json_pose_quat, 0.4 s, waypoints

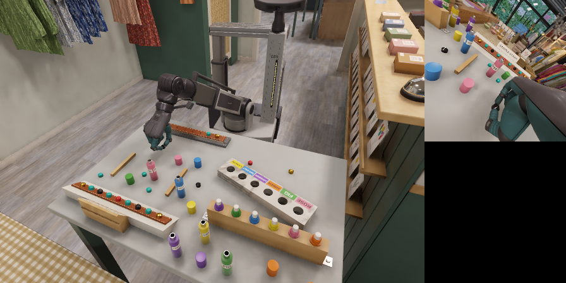R 659 -112 27, 1 1 -100, 98 -20 1, 0, tips 18 34 104, 18 61 104, 6 34 77, -8 29 70, -17 31 62. Base. Camera 1221 309 581, -73 -29 -62, -34 94 -5
{"arm": {"position": [0.659, -0.112, 0.027], "rotation": [0.000, -0.775, -0.632, -0.006], "gripper": 0.000, "thumb": [0.018, 0.034, 0.104], "index": [0.018, 0.061, 0.104], "middle": [0.006, 0.034, 0.077], "ring": [-0.008, 0.029, 0.070], "little": [-0.017, 0.031, 0.062]}, "base": [0.000, 0.000, 0.000]}

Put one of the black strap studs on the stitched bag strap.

{"arm": {"position": [0.564, -0.056, 0.040], "rotation": [0.002, -0.749, -0.662, -0.002], "thumb": [0.018, 0.035, 0.103], "index": [0.019, 0.058, 0.103], "middle": [0.006, 0.033, 0.078], "ring": [-0.008, 0.029, 0.069], "little": [-0.017, 0.031, 0.064]}}
